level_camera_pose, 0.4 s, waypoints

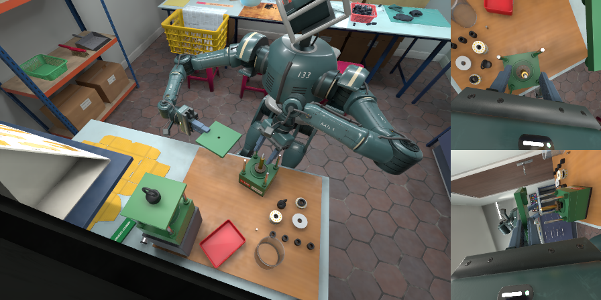R -75 568 496, 81 1 -58, -1 100 0, 9. L 131 604 416, -34 92 -22, -54 1 84, 58. Base. Camera 816, -1 81 59, 100 1 0
R481642374581501442499600500009 L533651354466592478446501584058 B500500500

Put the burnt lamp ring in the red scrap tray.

R481642374581500442500600500000 L533672354
